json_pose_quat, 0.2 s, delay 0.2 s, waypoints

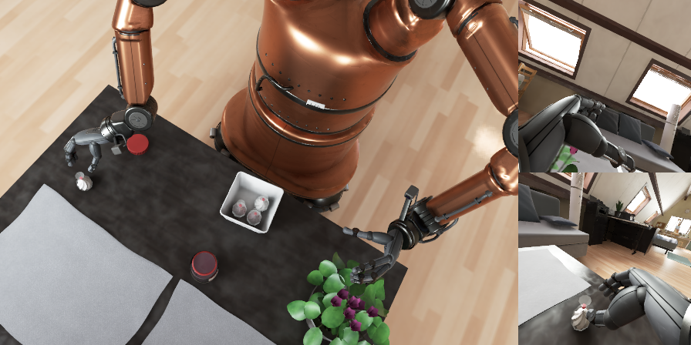R 595 -360 537, 60 7 -80, 27 -95 12, 35, tips 13 16 104, 18 63 105, 3 63 105, -10 63 102. L 500 280 764, 52 -85 -4, -79 -46 -40, 81, tips 13 10 103, 18 -89 104, 3 -89 105, -11 -90 102. Camera 822 146 1597, -39 -11 -91, -52 85 12
{"right": {"position": [0.595, -0.360, 0.537], "rotation": [0.015, 0.936, 0.151, 0.317], "gripper": 0.035, "thumb": [0.013, 0.016, 0.104], "index": [0.018, 0.063, 0.105], "middle": [0.003, 0.063, 0.105], "ring": [-0.010, 0.063, 0.102]}, "left": {"position": [0.500, 0.280, 0.764], "rotation": [0.209, 0.543, -0.476, 0.659], "gripper": 0.081, "thumb": [0.013, 0.010, 0.103], "index": [0.018, -0.089, 0.104], "middle": [0.003, -0.089, 0.105], "ring": [-0.011, -0.090, 0.102]}}

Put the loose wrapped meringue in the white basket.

{"right": {"position": [0.618, -0.355, 0.506], "rotation": [0.016, 0.936, 0.152, 0.317], "index": [0.018, 0.062, 0.105], "middle": [0.003, 0.063, 0.106]}}
